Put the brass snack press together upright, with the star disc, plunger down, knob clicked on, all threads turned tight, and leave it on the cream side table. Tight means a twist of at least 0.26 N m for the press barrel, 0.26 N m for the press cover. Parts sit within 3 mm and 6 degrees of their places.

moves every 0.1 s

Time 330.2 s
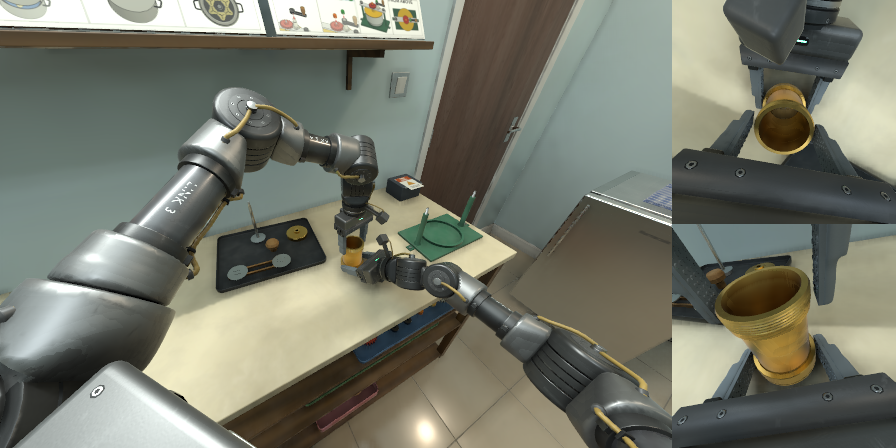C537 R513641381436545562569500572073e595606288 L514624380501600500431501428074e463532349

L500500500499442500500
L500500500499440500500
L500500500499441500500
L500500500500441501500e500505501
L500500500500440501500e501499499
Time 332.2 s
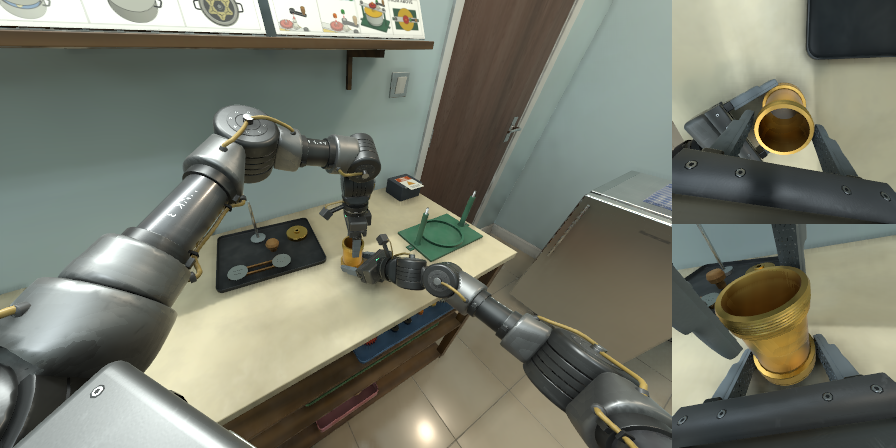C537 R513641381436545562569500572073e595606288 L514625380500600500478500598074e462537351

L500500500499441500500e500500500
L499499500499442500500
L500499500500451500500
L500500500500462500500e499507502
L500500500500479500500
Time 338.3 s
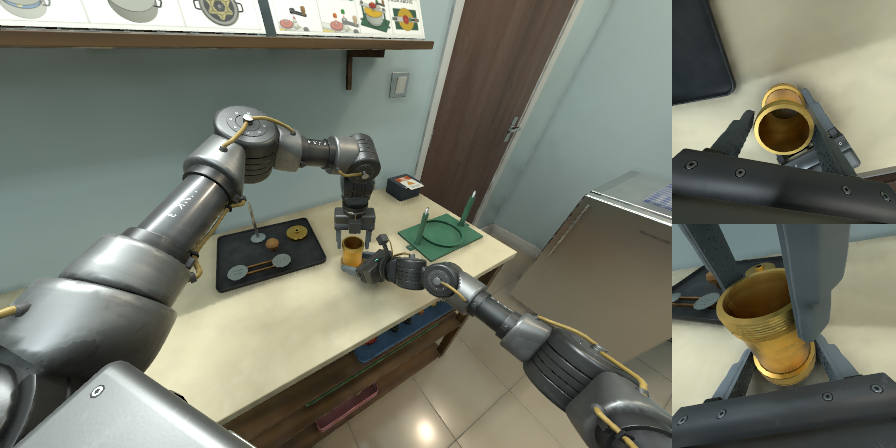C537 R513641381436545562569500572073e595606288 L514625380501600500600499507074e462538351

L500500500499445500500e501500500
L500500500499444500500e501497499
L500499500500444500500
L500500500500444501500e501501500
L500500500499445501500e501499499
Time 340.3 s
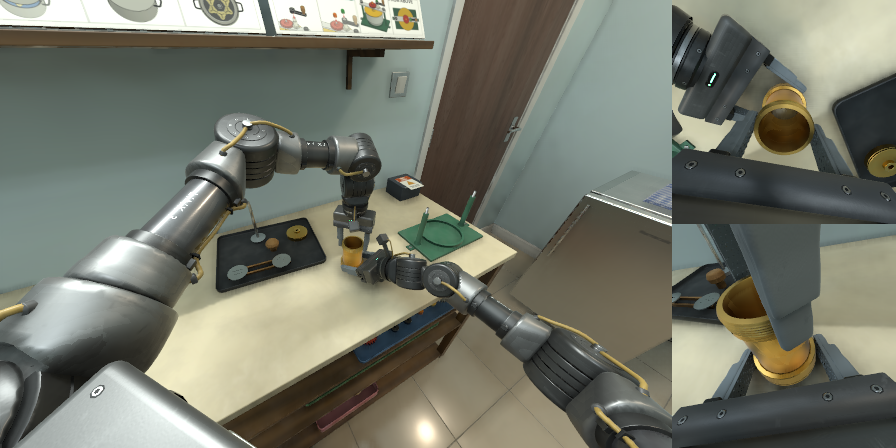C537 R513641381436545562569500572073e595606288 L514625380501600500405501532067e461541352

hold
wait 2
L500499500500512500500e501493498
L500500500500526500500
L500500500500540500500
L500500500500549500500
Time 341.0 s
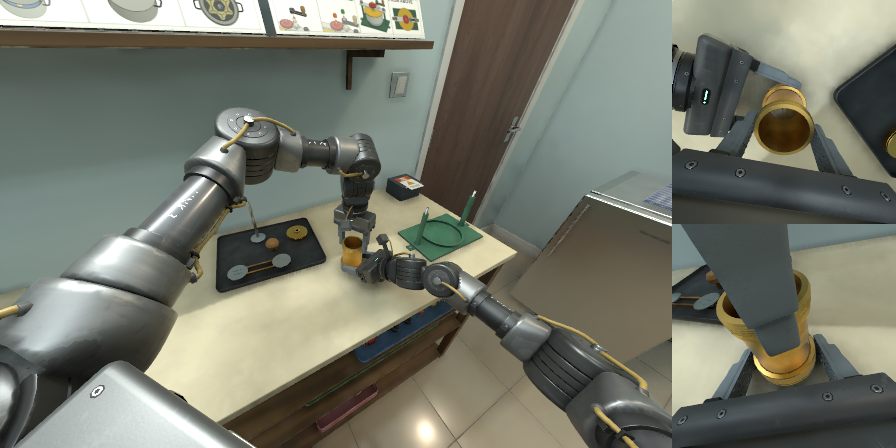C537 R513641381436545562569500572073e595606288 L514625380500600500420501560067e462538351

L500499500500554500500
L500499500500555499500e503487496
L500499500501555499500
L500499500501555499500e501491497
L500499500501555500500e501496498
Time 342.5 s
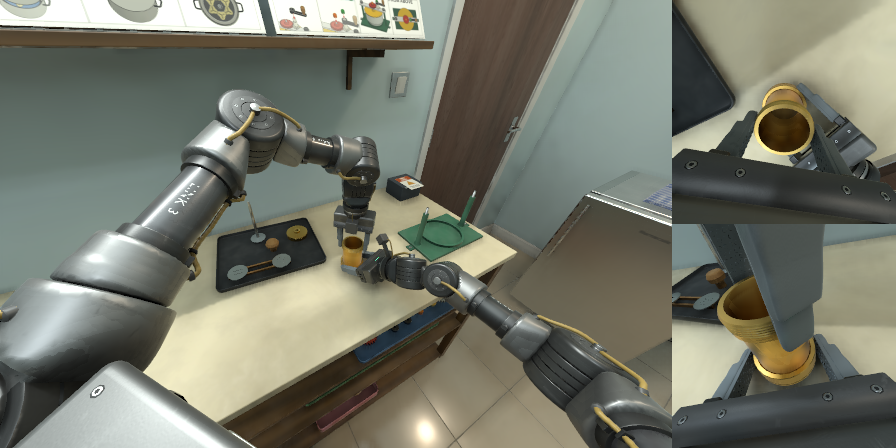C537 R513641381436546562569500572073e595606288 L514625380499600500593501463067e464532349

L500500500500555499500e496501501
L500500500500555499500
L501500500500555499500e497501501
L501499500500555499500e497503502
L500499500499556499500
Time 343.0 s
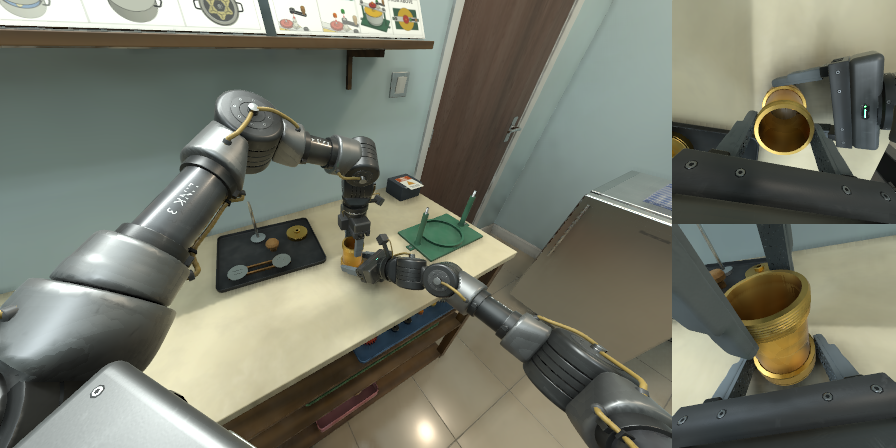C537 R513641381436545562569500572073e595606288 L514625380500600501523501403067e464533349

L500499500499556499500e498501501
L500500500500555499500
L500500500500555499500e499501501
L500499500500553500500
L500499500500546500500
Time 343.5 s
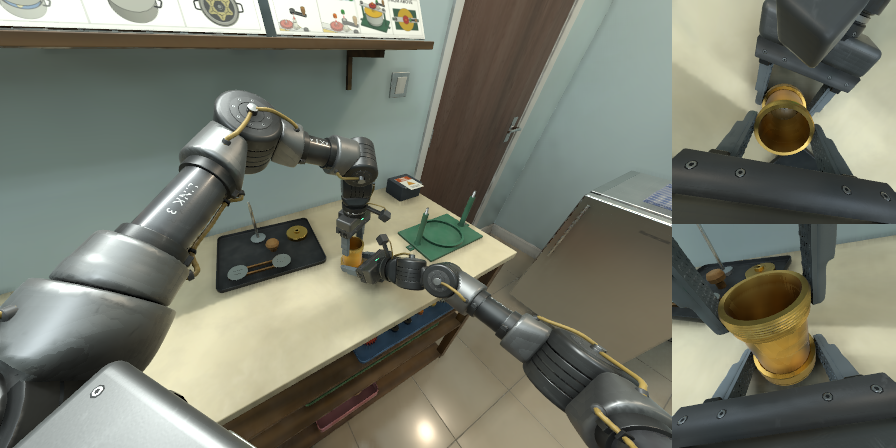C537 R513641381436545562569500572073e595606288 L514625380501600500433501425067e464532349

L500499500500535500510
L500499500500520500507
hold
hold
L500500500500498500500
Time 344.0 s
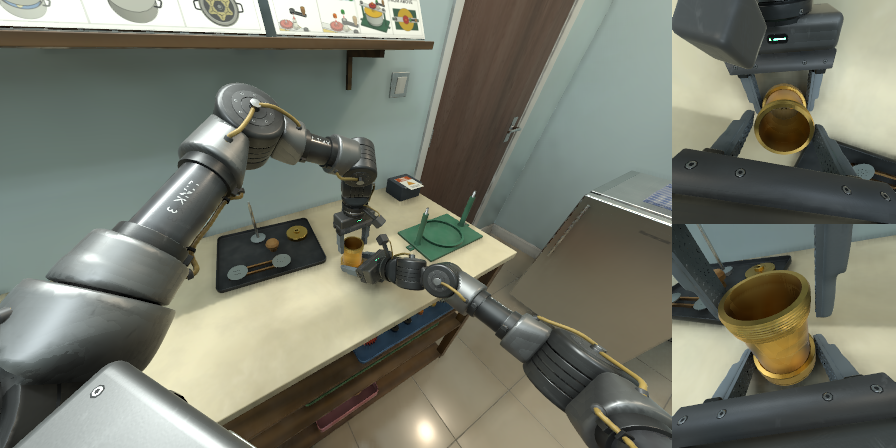C537 R513641381436545562569500572073e595606288 L514625380501600500413501451074e465530348

L500500499500488500500
L500500499500475500500
L500500500500461500500
L500500500500451500500
L500500500500445500500
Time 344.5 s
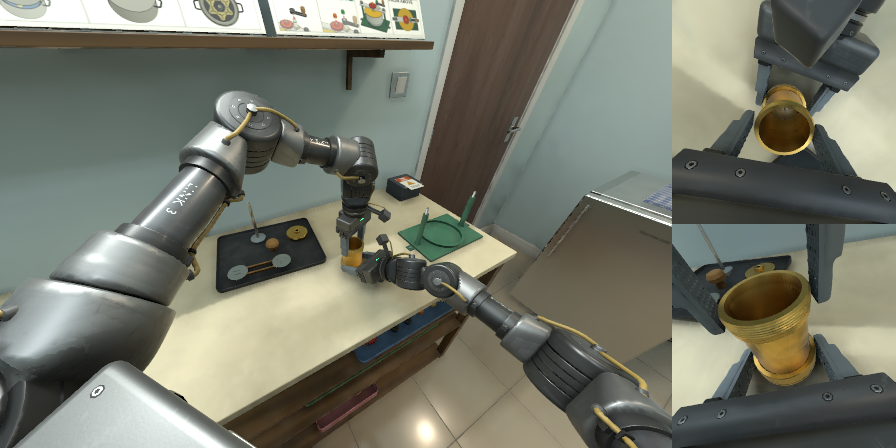C537 R513641381436545562569500572073e595606288 L514625380501600500446501416074e463533350

L500500500499444500500
L500500500499445500500
L500500499499445501500
L500500499500444501500e500504501
L500500500500444501500
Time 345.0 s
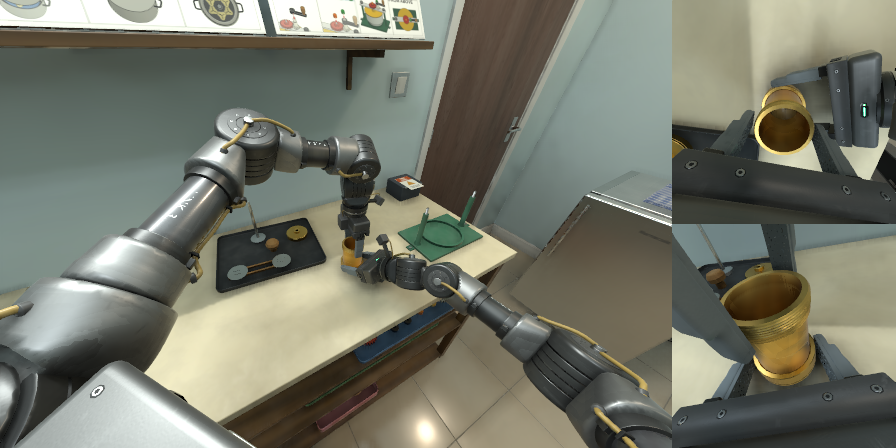C537 R513641381436545562569500572073e595606288 L514625380500600500540500408074e462539351

L500500500500444500500e500500500
L500501500500445500500e500497499
L500499500500445500500
L500499499499444500500e501500500
L500500499499443500500e500500500
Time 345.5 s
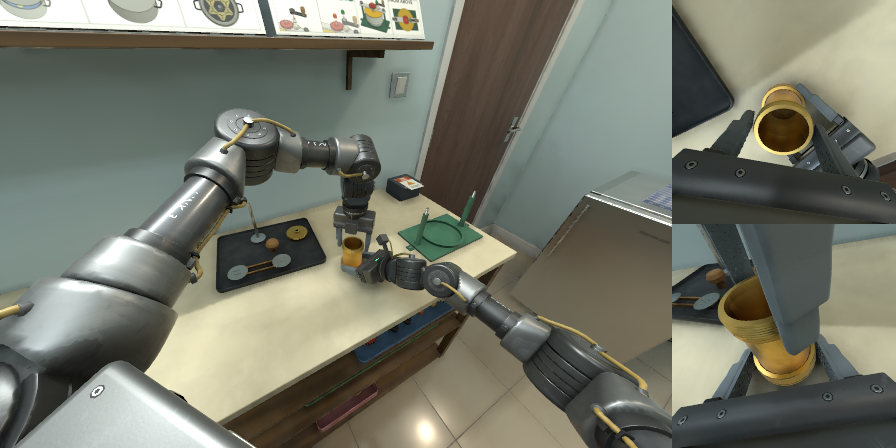C537 R513641381436545562569500572073e595606288 L514625380501600500598499481074e462539352

L500500500500444500500e501497499
L500500500500445500500
L500500500499445500500e501500500
L500500500499444500500e501500500
L500499500500444501500e502498499
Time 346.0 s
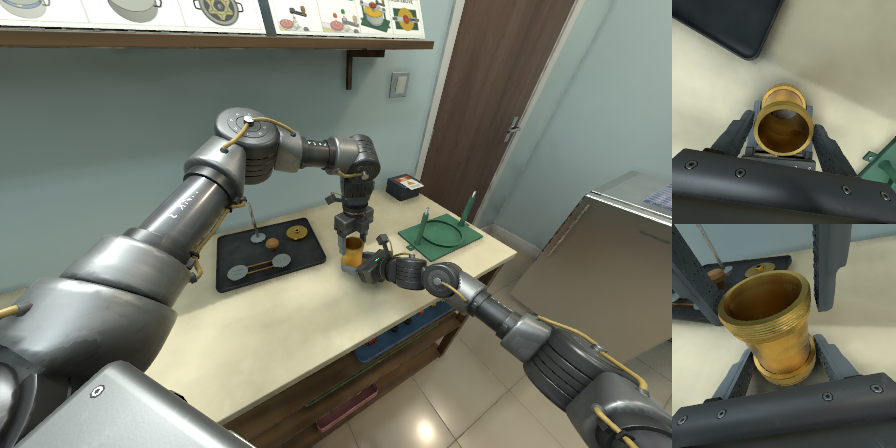C537 R513641381436545562569500572073e595606288 L514625380501600500571500570074e462538351

L500500499500444501500e501498499
L500500499499444500500e500499500
L500500499499444500500e500500500
L500500500500444500500e500503501
L500500500500445500500e500499500
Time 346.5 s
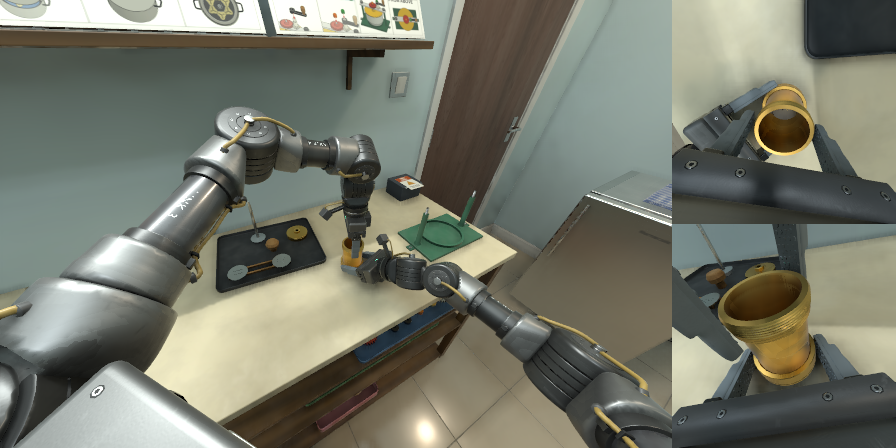C537 R513641381436545562569500572073e595606288 L514625380500600500482500598074e462538351

L500500500499444500500
L499499500499444500500e500499500
L500500500499446500500
L500499500500454500500
L500500499500464500500e499506502
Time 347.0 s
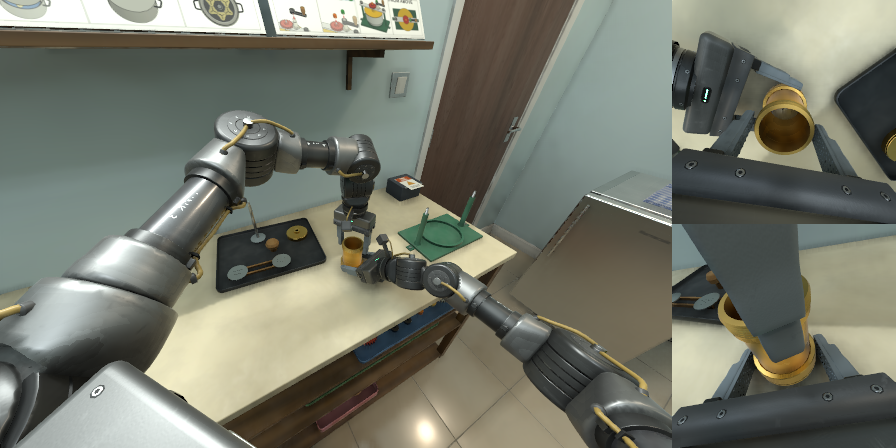C537 R513641381436545562569500572073e595606288 L514625380501600500411501545074e461540352

L500500500500480500500
L500500500
hold
L500500500500500500482
hold
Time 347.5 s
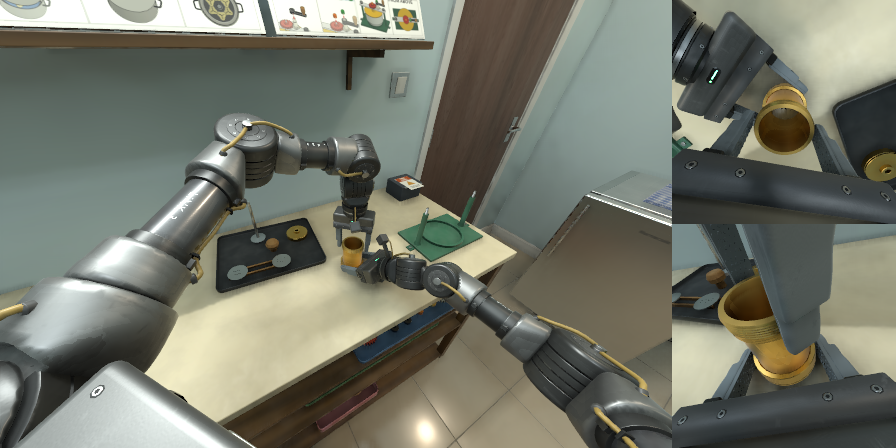C537 R513641381436545562569500572073e595606288 L514625380501600500404501528074e461541352

hold
hold
hold
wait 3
L500500499500512500500
L500500499500525500500
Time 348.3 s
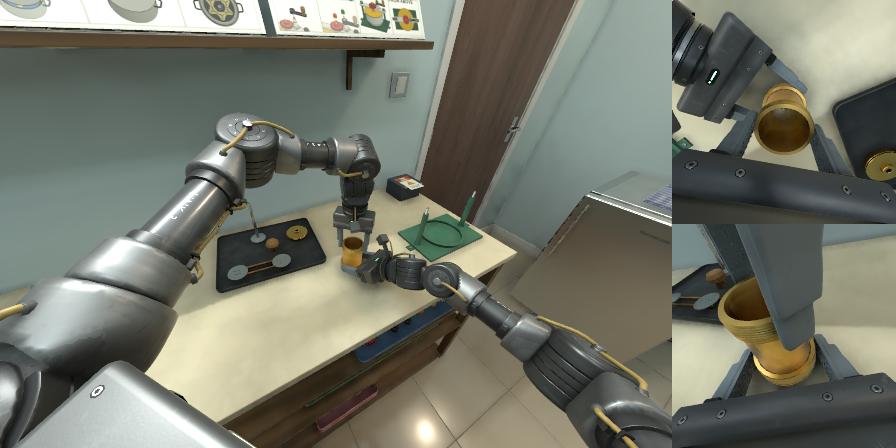C537 R513641381436545562569500572073e595606288 L514625380501600500406501533067e461540352

L500500499500540500500
L500500499500550500500e504488496
L500500500501554500500
L500500500501555500500
L500500500501555500500
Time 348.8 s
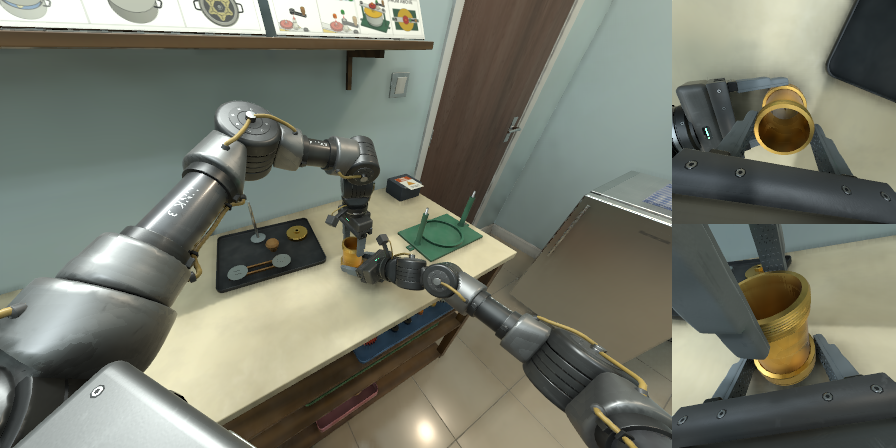C537 R513641381436545562569500572073e595606288 L514626380501600499460501592067e463536350

L499499500501555500500
L499500500501555500500e502495498
L499500500501556500500e500498499
L500500500501556500500e499501500
L500500500501555499500
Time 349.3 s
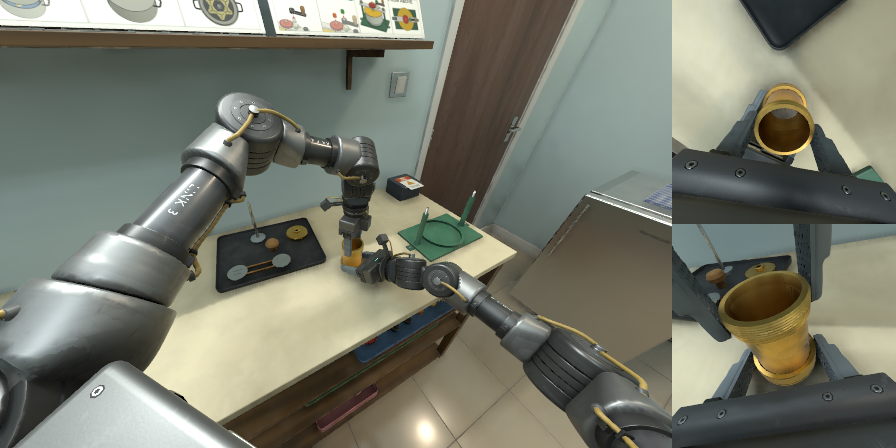C537 R513641381436545562569500572073e595606288 L514625380500600499552501585067e464533349

L500500501501555499500e498499500
L500500501501556499500e498501501
L500500501501556499500e497501501
L500500501501556499500e497501501
L500500501501555499500
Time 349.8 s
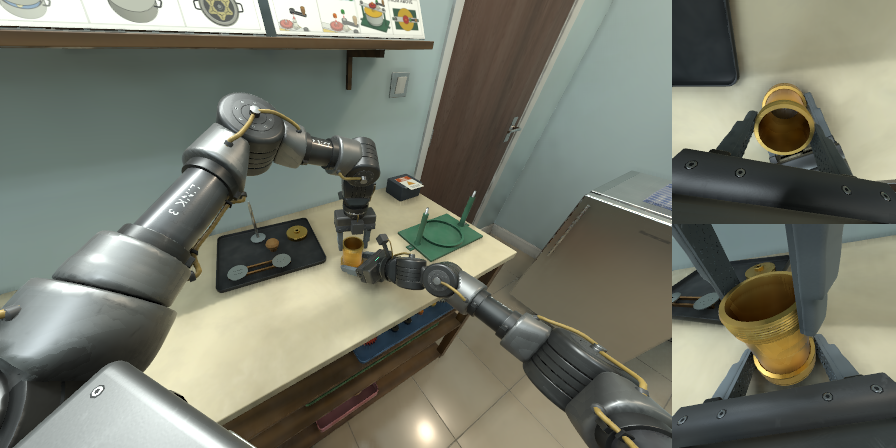C537 R513641381436546562569500572073e595606288 L514626380499600500600501505067e464533349

L500500501501555499500e497499500
L500500501500555499500
L500500501500555499500e496501501
L500500500500555499500
L500500500500555499500e497501501
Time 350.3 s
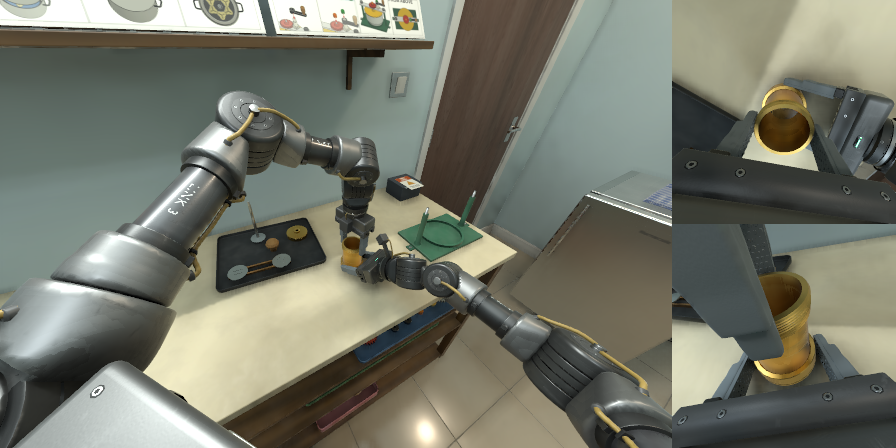C537 R513641381436546562569500572073e595606288 L514626380500600500562501421066e464532349

L501500500500556499500e497502501
L501500500500554499500
L501500500499546499500e498501501
L501500500500536499500e498503502
L500499500500528500500
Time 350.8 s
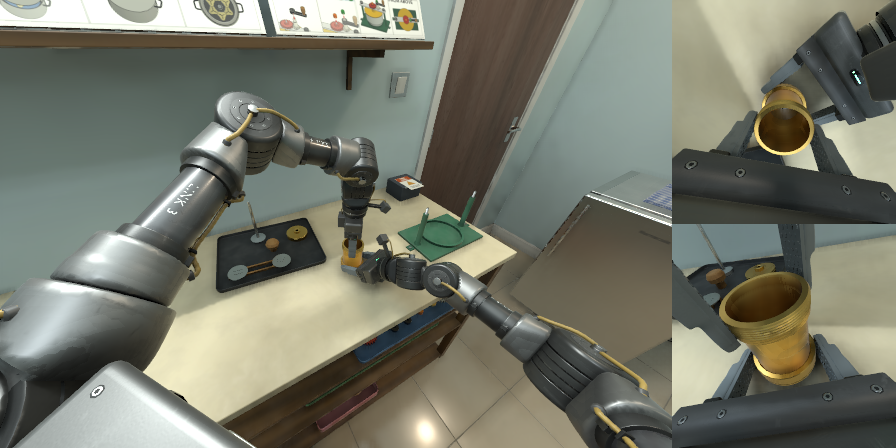C537 R513641381436545562569500572073e595606288 L514626380500600500483501401066e463533349

L500499500500523500500
L500499500500519500500e500501500
L501499500500518500500
L500499500500517500500e499503501
L500499500500515500500
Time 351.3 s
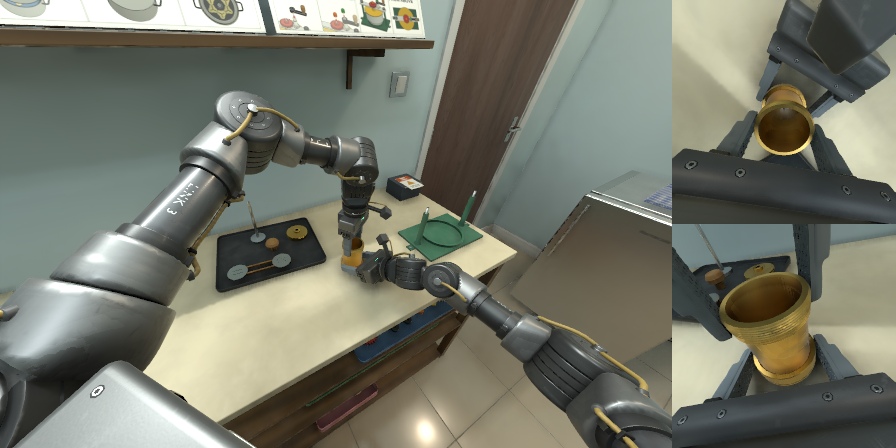C537 R513641381436545562570500571073e596606288 L514625380500600500451501413066e464533349

L500499499500511500500
L500499499500507500500
L500499499500505500500
L500499499500505500500
L500499499500505500500
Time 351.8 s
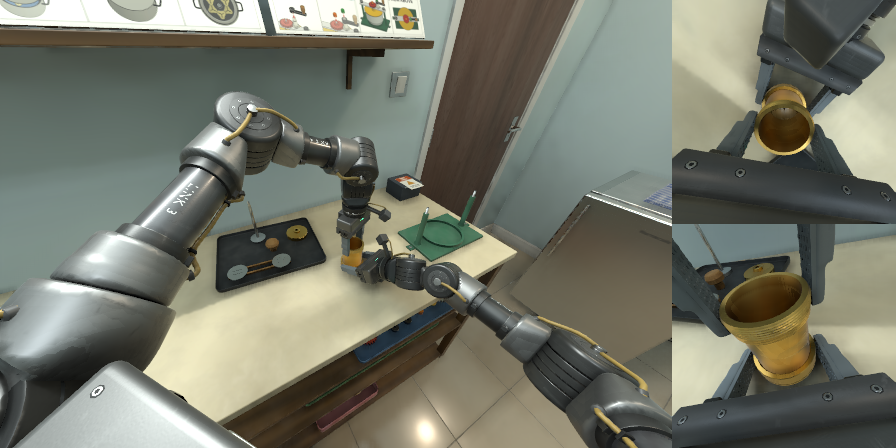C537 R513641381437545563570500571073e595606288 L514626380501600500442501419066e463533349

L500499499500505500500
L500499499500505500500
L500499499500505500500
L500499499500504500500
L500499499500504500500
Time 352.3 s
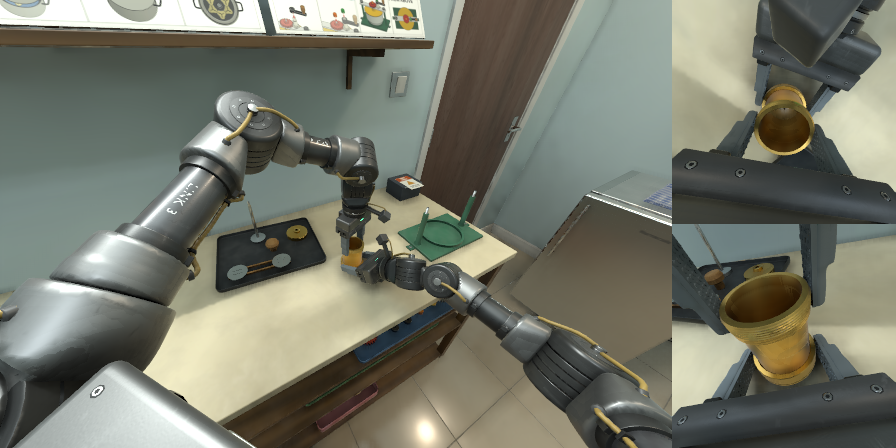C537 R513641381437545563570500571073e595606287 L514626380501600500437501422066e464533349

L500499499500504500500
L500499499500505500500
L500499499500507500500
L500499499500509500500
R500500500500499500500 L500500500500498500500
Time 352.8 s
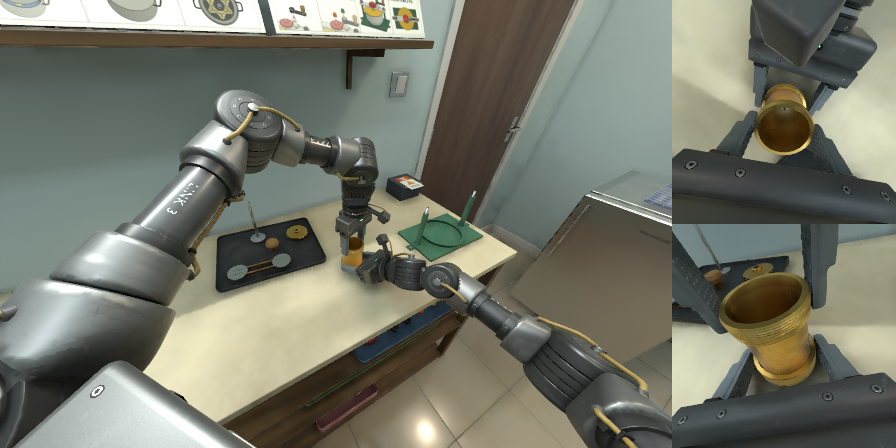C537 R513641381437545563571500571073e595606288 L514626380501600500432500427067e464532349

hold
hold
hold
hold
L500500500500499500519
hold
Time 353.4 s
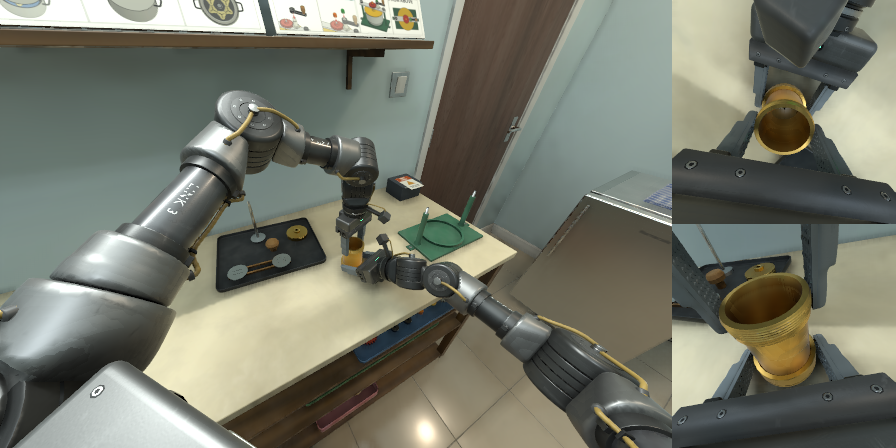C537 R513641381436545562569500572073e595606288 L514626380500600500435500424071e464532349

hold
R500500500500501500500
hold
hold
L499489500
L498477501501499499461
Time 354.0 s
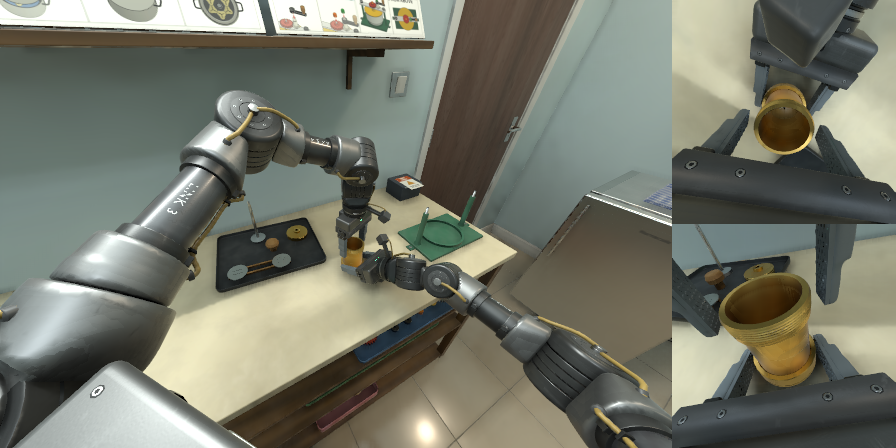C537 R513641381436545563570500571073e595606288 L514624380500600500435500424085e464532349

L492464504502493497500
L485461506502486494500
L475472511502478490500
L467488514503471487500
L463497516504467485500
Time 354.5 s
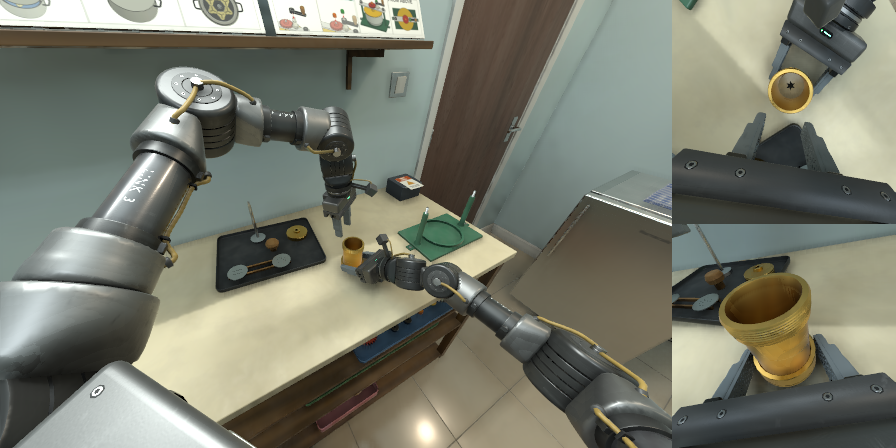C537 R513641381437545563570500571073e595606288 L504610384512599506460511409046e444525349

L463498516504467485500
L463497515505467485500
L462497515505467485500
L459497515505467485500
L456498514506467485500e443516483
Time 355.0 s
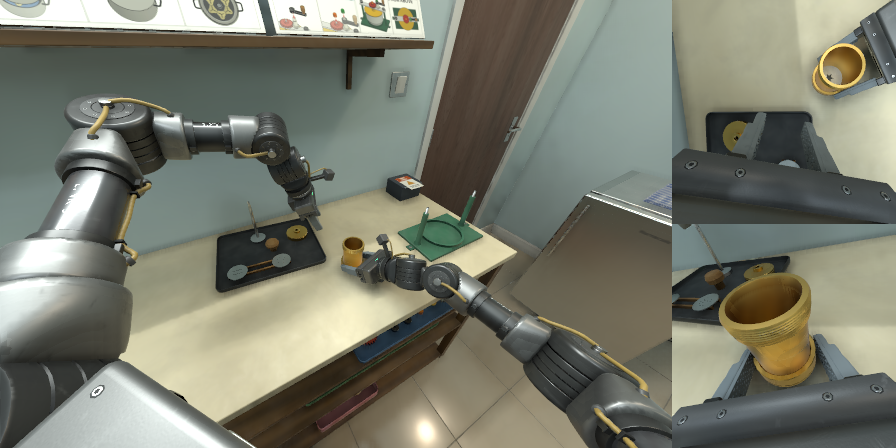C537 R513641381436545563570500571073e595606288 L485609392529592527521522405046e411533346

L454499513506468484500e446517480
L451500512507468484500e446518476
L448501510507468485500e449522474
L445501508508468485500e451525471
L442501505509468485500e452527467
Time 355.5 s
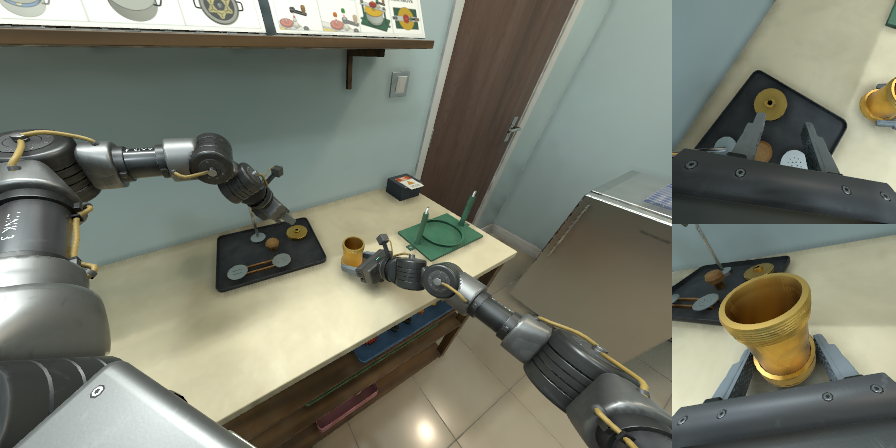C537 R513641381437545563570500571073e596606288 L460609398529578555574518435046e385543334

L440500502510468485500e455527464
L440499499511470485500e459527462
L443499497511473486500e464524460
L454499496509479488500
L468499497507485492500
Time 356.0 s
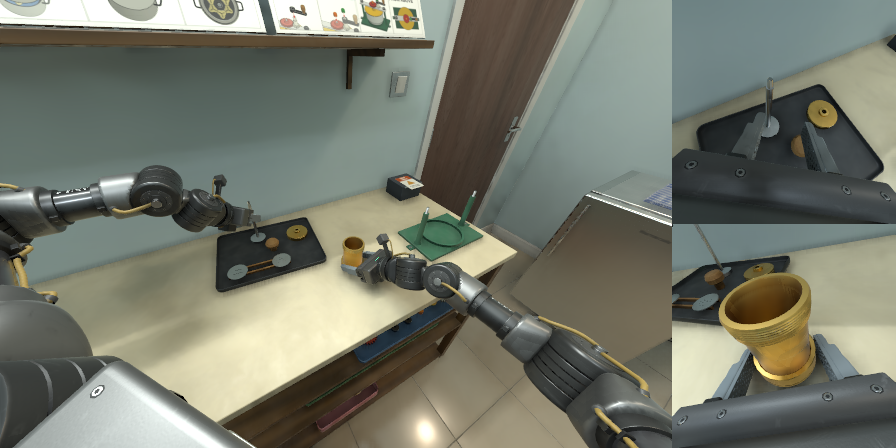C537 R513640381437545563570500571073e596606288 L431608397514561578598503480046e365556315

L484500499504492496500
L495500500
hold
hold
hold
L501502506
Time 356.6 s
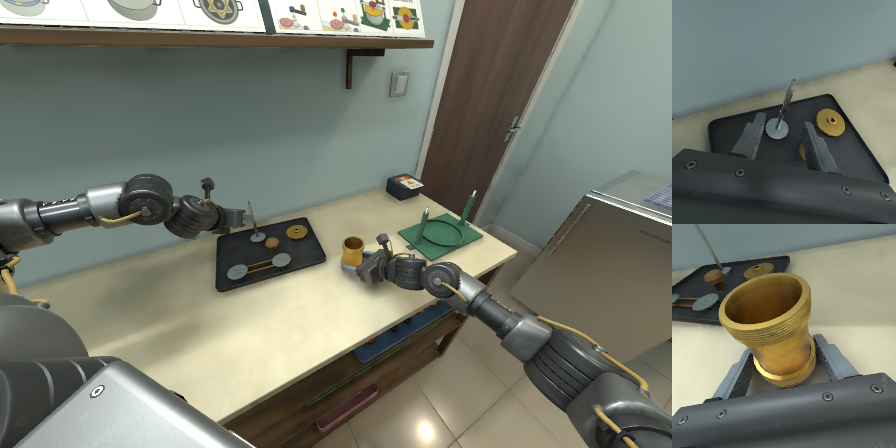C537 R513640381437545563570500571073e596606288 L427608397511557581599500487046e363558312

L502504513
L503506520
L504507523
L504508523
L503507521
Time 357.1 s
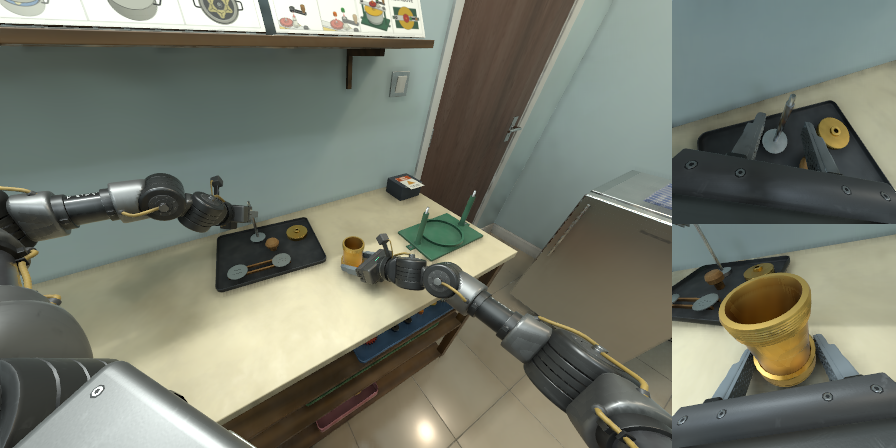C537 R513640381437545563570500571073e596606288 L429611406511558581599500487046e367556318

L502505518
L502504514
L501503508
L501501503
hold
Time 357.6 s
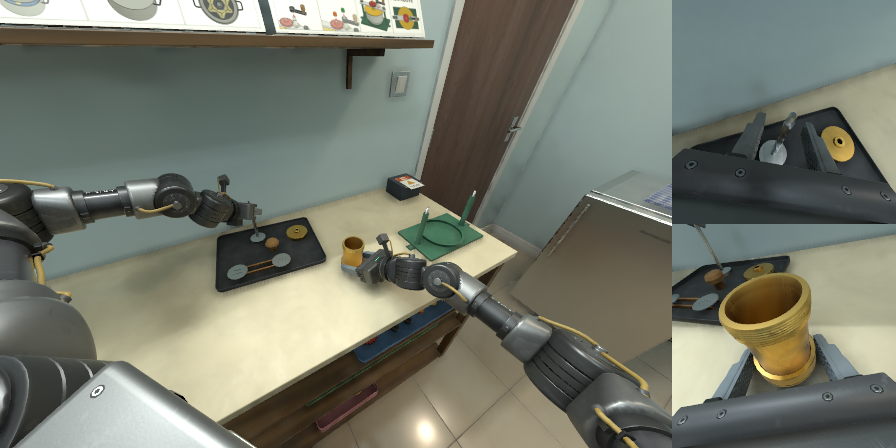C537 R513640381437545563570500571073e596606288 L429613412511557581599500487046e370556322

L500499500500500500460
L500499500500501500460
L500500500500500500460
L500500500500500500463
hold
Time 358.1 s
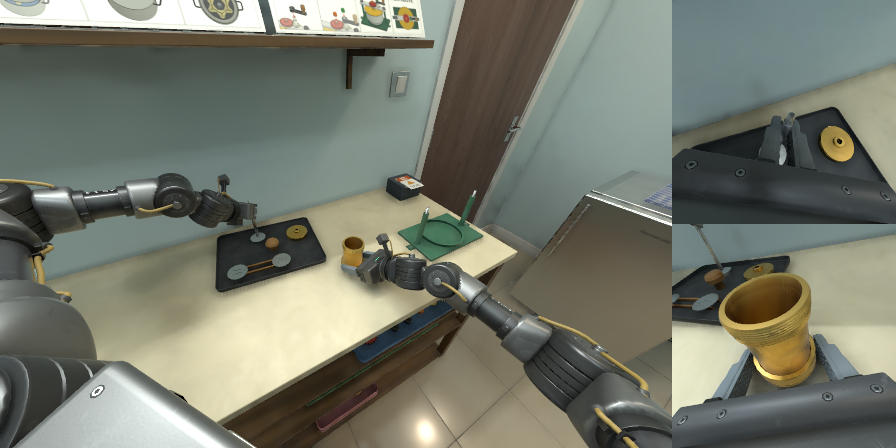C537 R513640381437545563570500571073e596606288 L429613412511558581599500486010e370556322

hold
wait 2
L501490499
L503479498500502500500
L514466495500504500500
L525459492500506500500
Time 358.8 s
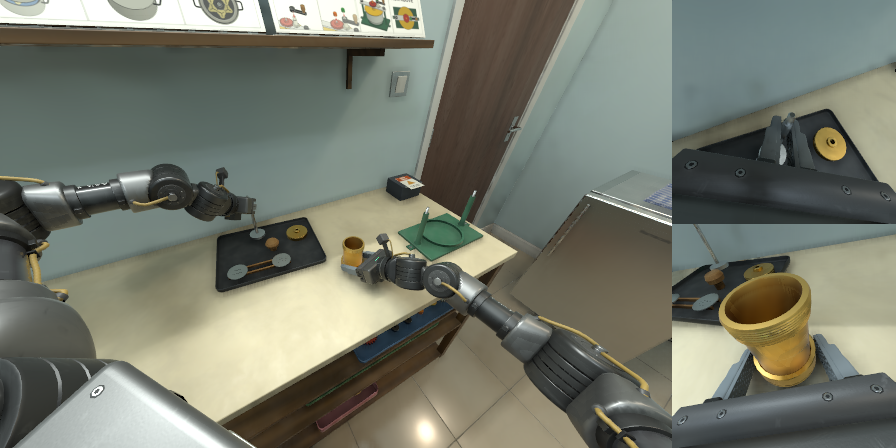C537 R513640381437545563570500571073e596606288 L431606411513558581599500484009e370554321

L539461488500507500500e513478512
L547469484500508500500e518476516
L553478482500509500500e523475519
L555483481500509500500e527478521
L556486481500508500500
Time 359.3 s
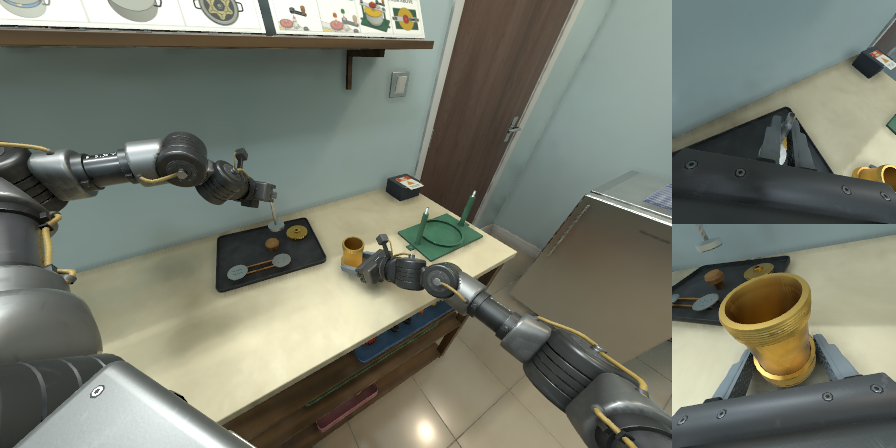C537 R513641381437545563570500571073e595606288 L454592404524558578595500470009e379543329

L556488481500508500500
L556490481500509500500
L556491480500509500500e537479519
L556493480500509500500e541478518
L557494480500509500500
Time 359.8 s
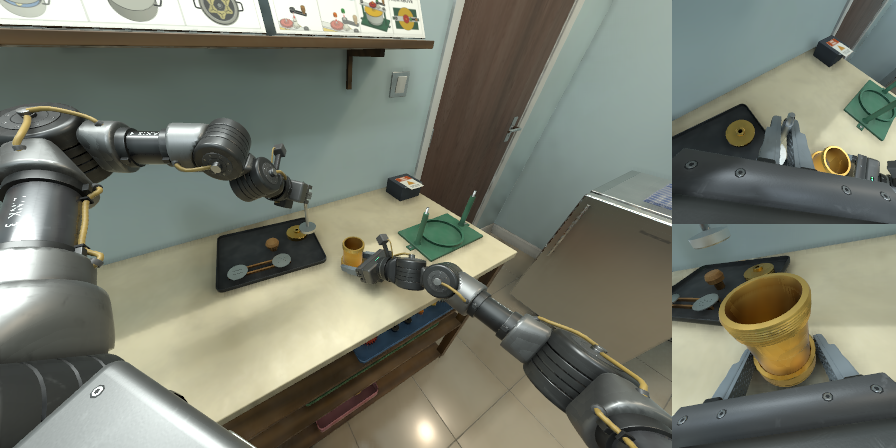C537 R513641381437545563570500571073e596606288 L483587394536558574590500456009e398533339

L557496480500508500500
L556497480500508500500
L554498481500508500500e544489512
L550499482500508500500e541490509
L535504487500506499500e529496506
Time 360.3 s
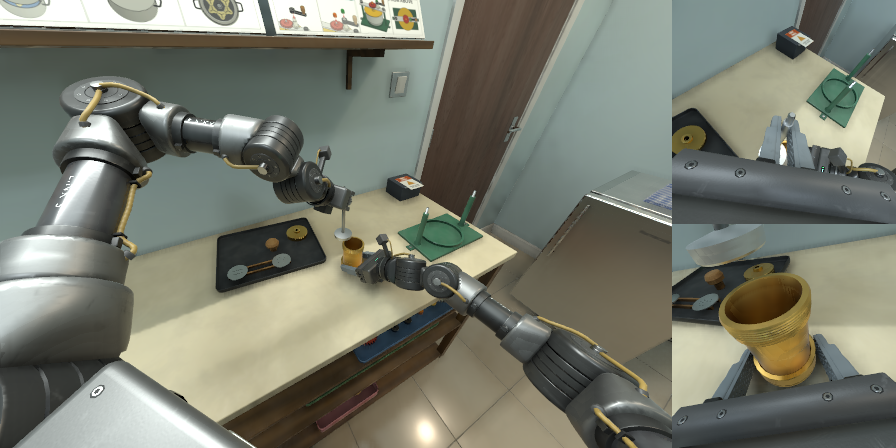C537 R513641381437545563570500571073e595606288 L508586385545558568584500445009e420526347

L519509492e516503505
L507508497
L501503499500501500500
hold
hold
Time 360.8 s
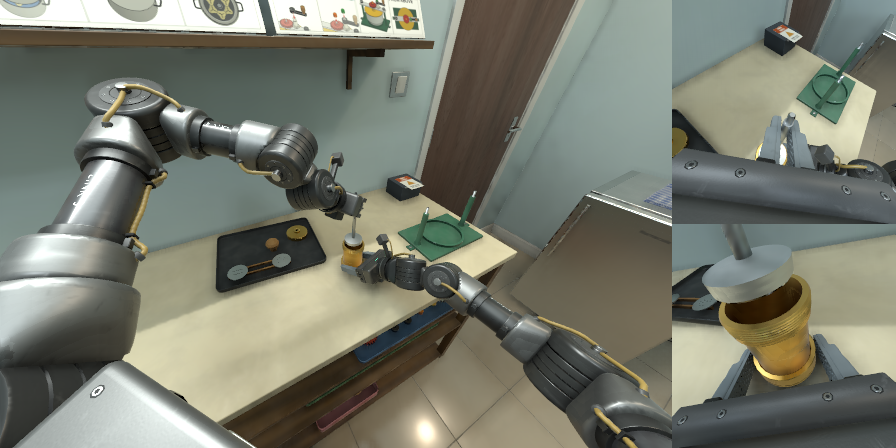C537 R513641381437545563570500571073e595606288 L516588382548558566581500442009e425527348

hold
L501503501
L502507501
L502510500
L501510500
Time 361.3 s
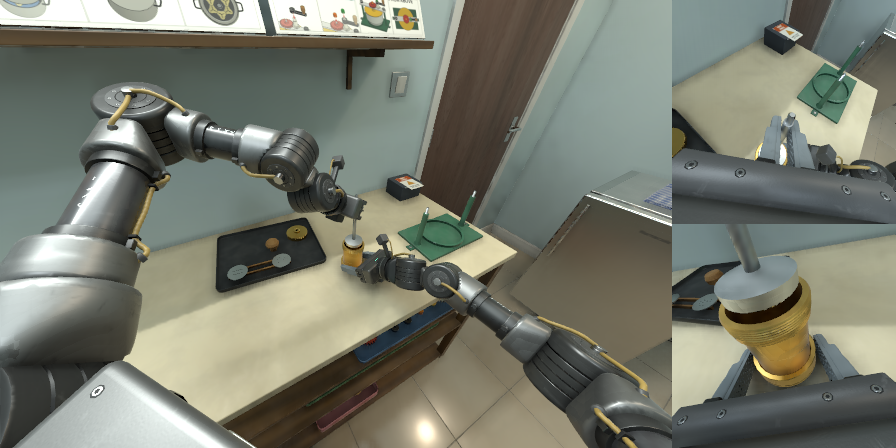C537 R513641381437545563570500571073e595606288 L516591383548558566581500442009e425529349

L500512499
L499514500
L499520499
L500525500
L500528499
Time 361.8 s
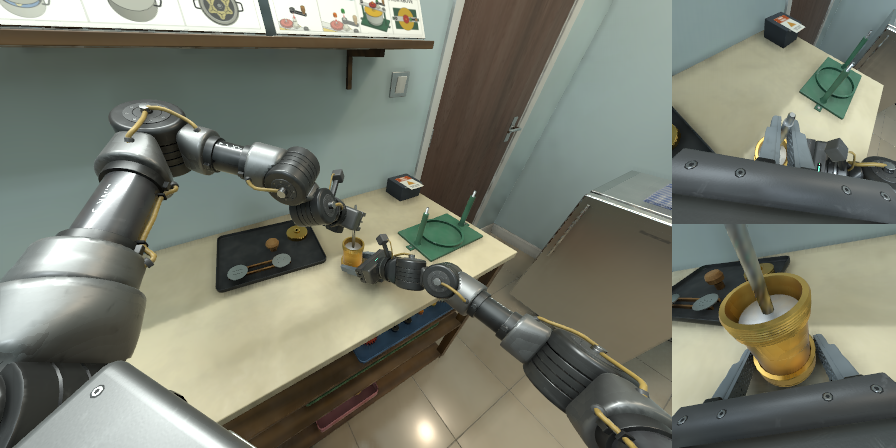C537 R513641381437545563570500571073e595606288 L516600383548558566581500442009e426536351

L500528500e502518505
L500525500
L500520499
L500515499
L500510500
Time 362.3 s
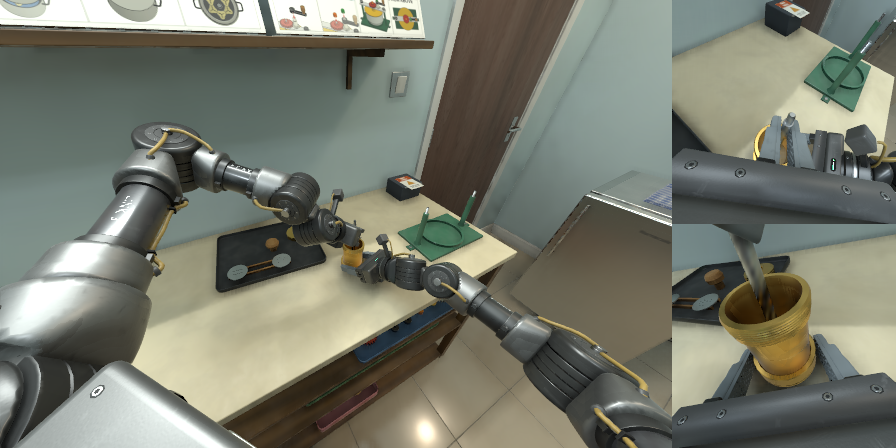C537 R513641381437545563570500571073e595606288 L516611383548558566581500442009e426544353

L500506500
hold
hold
L500501500500500500535
hold
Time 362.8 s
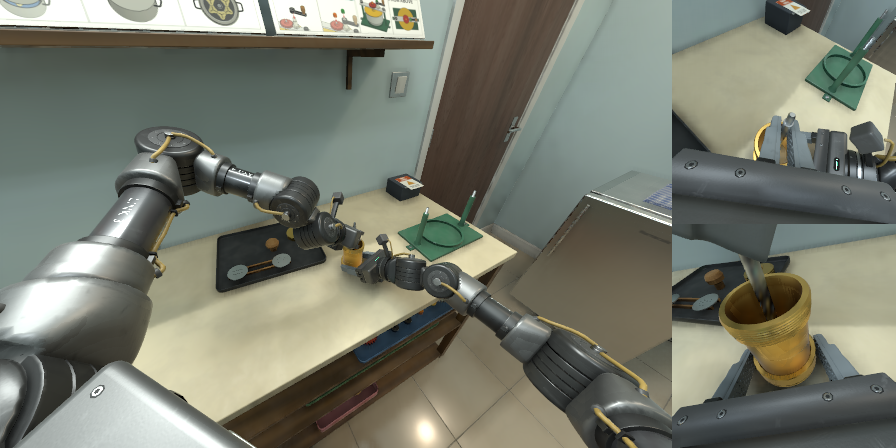C537 R513641381437545563570500571073e595606288 L516613383548557566581500442010e426546353

hold
L500500500
hold
hold
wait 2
L495494493
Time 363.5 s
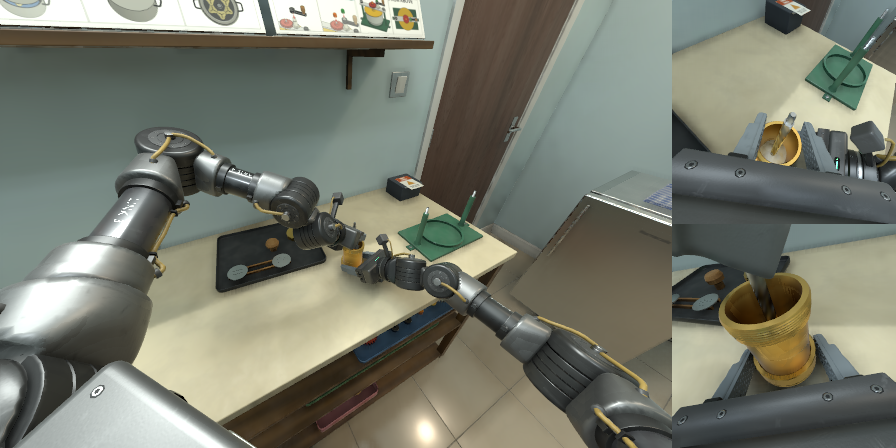C537 R513641381437545563570500571073e595606288 L516613383548557566581500442044e426546353

L489487485500500501500
L480477476
L473473474498499503540
L468478489495499508540
L467489510492498513540e482473487
